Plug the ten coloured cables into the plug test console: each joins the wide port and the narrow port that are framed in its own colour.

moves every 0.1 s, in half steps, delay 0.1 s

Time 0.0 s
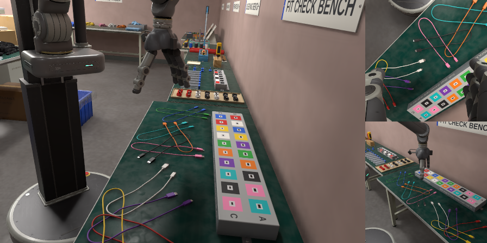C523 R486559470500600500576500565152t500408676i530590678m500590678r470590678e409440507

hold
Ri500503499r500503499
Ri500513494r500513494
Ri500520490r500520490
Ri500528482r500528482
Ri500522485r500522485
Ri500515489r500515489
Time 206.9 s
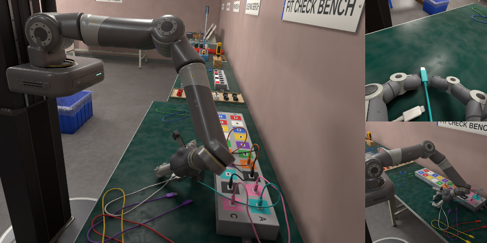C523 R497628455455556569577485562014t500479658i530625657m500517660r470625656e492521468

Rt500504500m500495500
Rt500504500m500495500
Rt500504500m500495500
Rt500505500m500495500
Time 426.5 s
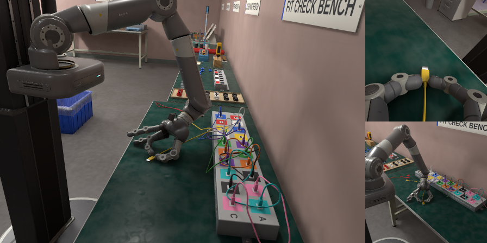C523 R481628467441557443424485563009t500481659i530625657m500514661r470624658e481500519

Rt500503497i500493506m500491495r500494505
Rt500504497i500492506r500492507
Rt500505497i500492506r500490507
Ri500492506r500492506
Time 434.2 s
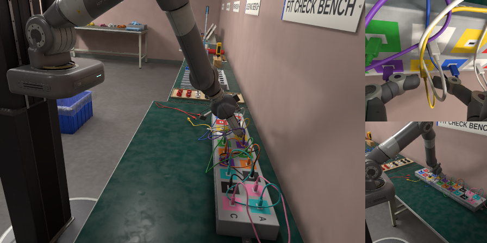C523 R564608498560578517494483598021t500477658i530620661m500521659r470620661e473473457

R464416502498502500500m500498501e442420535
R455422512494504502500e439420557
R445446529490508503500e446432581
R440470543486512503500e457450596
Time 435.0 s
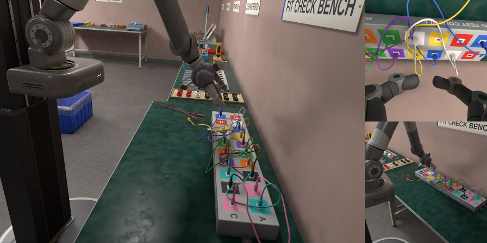C523 R543585508560580500505496600022t500476658i530624657m500521660r470624657e453448483

R433530562474520503500e505518590
R437552561474520501500
R449568555478518501500
R460576548486514501500e535562588
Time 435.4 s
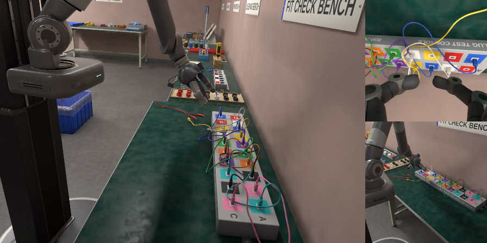C523 R529591520558579478519513597022t500476658i530624657m500521660r470624657e453451501

R468574542492508500500e528560577
R474562533e521548555
R481548525498500500500
R489526513
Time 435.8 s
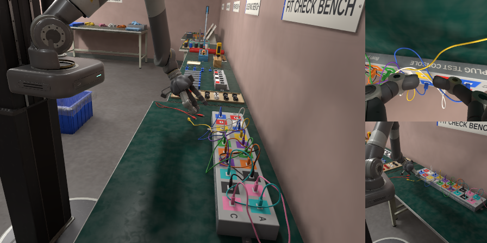C523 R522607529555577468526520594022t500476658i530624657m500521660r470624657e460463518

R496508504
R500500500
hold
hold
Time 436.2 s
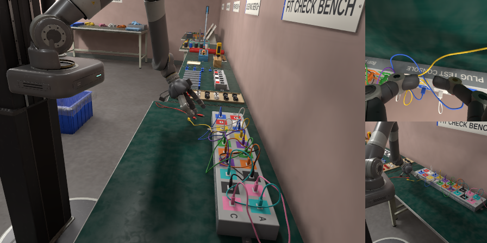C523 R520610531555577468526520594022t500476658i530624657m500521660r470624657e461466520

R500508500
R502518498502500502500
R504526500
R504530500
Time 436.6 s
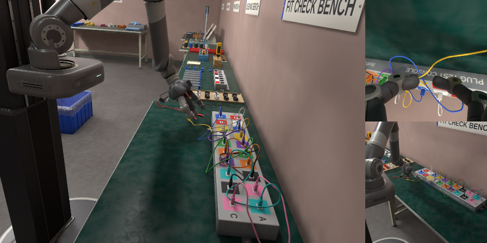C523 R521612531555577469526520595022t500476658i530624657m500521660r470624657e462468521

R500528500
R498522500
R492514496
R484504495
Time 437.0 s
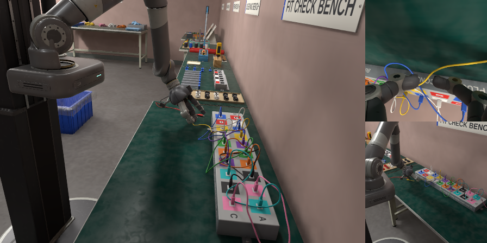C523 R521618531555578469526520595022t500476658i530624657m500521660r470624657e464472523

R474498493
R468498492i500499502
R463500488
R461502484i500499501
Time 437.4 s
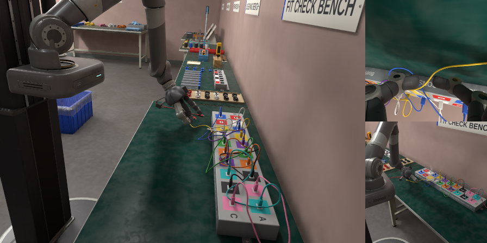C523 R516619530555578469526520595022t500476658i530625657m500521660r470624657e463471524

R463502482i500500501
R467500484
R473500485
R481500489i500501499
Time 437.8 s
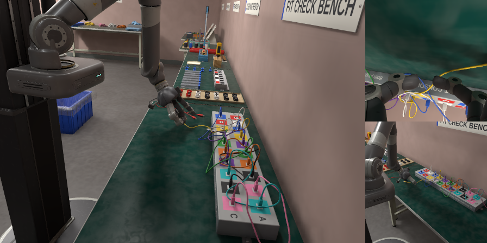C523 R508619526555578469526519595022t500476658i530626656m500521660r470624657e461469524

R492492494i500501499
R502482502
R506464504
R504446502i500501499
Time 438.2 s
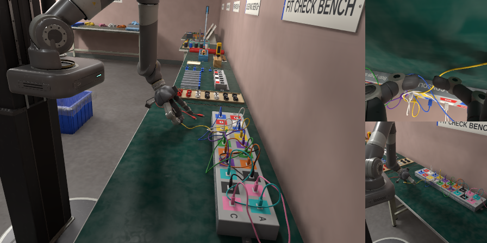C523 R505617525555578469526520595022t500476658i530624657m500521660r470624657e460467524

R500458498i500501499
R500484498
hold
hold
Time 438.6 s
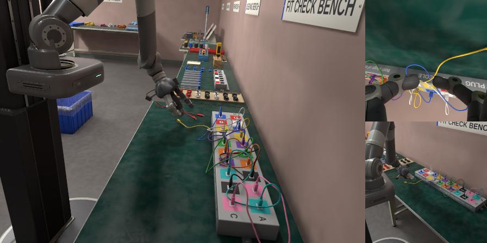C523 R506609525555578469525520595022t500476658i530624658m500521660r470624657e455461520

R501492512514504503500
R501484524530506506500
R501482526545510510500
R501484524553514515500
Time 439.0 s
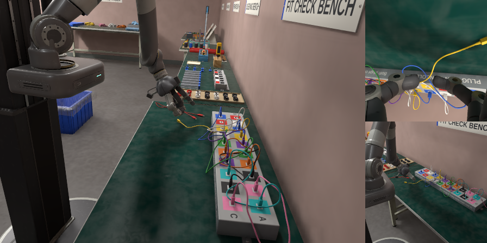C523 R506607528552582476528510596022t500476658i530623658m500521660r470624657e454457516

R501490522551512517500
R503494516545512518500
R501498514541512518500
R501500512539510518500e522502425
